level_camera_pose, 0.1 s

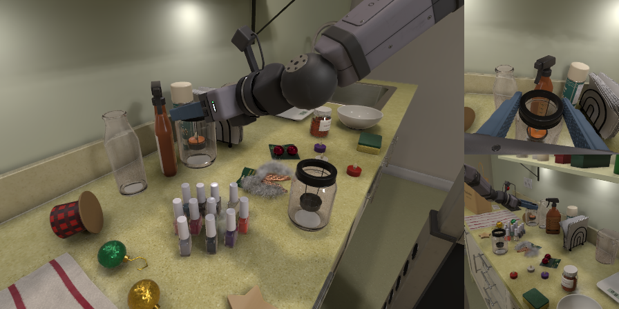R -87 172 502, -68 35 64, 69 1 73, 74. Camera 388, -1 49 87, 100 1 0
R478543375432535564569501573074

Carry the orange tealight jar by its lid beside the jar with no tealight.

R485539367432535564569501572064
